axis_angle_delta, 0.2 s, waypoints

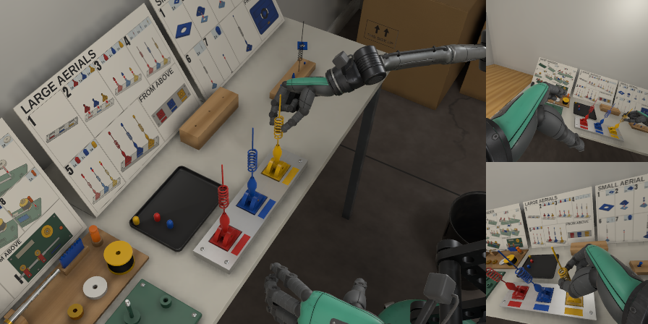R 529 -235 170, 37 65 -67, 87 -49 -1, 7, tips 16 32 124, 15 62 126, 7 44 64, -10 43 56, -22 42 51. L 408 246 372, 21 -80 -57, -98 -14 -17, 96, tips 15 12 123, 21 -106 124, 4 -106 125, -13 -107 122, -28 -104 102. Base. Camera 423 661 1081, 14 -64 -76, -98 -20 0

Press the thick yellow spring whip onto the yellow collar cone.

right position: -0.1 -0.1 0.0; rotation: -0.05 0.98 -0.21 0.1; gripper: 0.9; thumb: 0.0 -0.2 0.0; index: 0.0 0.2 0.0; middle: 0.0 0.0 0.0; ring: 0.0 0.0 0.0; little: 0.0 0.0 0.0
left position: 0.0 0.0 0.0
base: 0.0 0.0 0.0
